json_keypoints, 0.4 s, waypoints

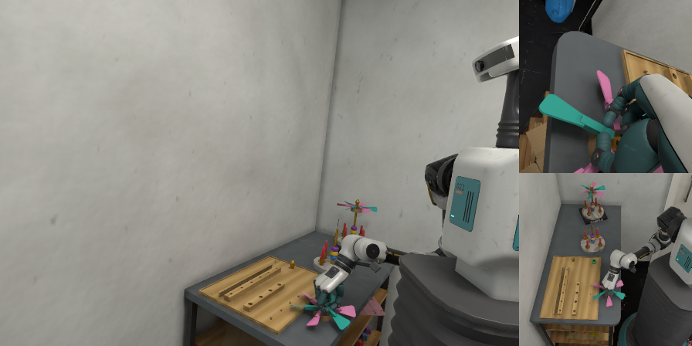R 282 -219 27, -2 3 -100, 85 52 0, 0, tips 18 35 106, 19 55 108, 6 45 63, -10 43 56, -22 41 51. Base. Camera 477 676 545, 6 -99 -12, -99 -7 9
{"arm": {"points": [284.3, -222.6, 147.4, 273.4, -223.9, 27.4, 290.7, -213.3, 27.5], "thumb": [18.0, 34.8, 106.2], "index": [19.3, 55.4, 108.2], "middle": [6.4, 44.6, 62.9], "ring": [-10.3, 43.0, 56.4], "little": [-22.0, 41.4, 51.2]}, "base": [0.0, 0.0, 0.000]}

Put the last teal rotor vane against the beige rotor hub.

{"arm": {"points": [284.5, -222.3, 148.3, 270.8, -225.2, 28.4, 293.6, -211.2, 28.5], "thumb": [18.0, 29.4, 106.1], "index": [19.1, 60.8, 108.4], "middle": [6.3, 44.6, 63.5], "ring": [-10.6, 42.5, 56.9], "little": [-21.7, 41.4, 51.2]}}
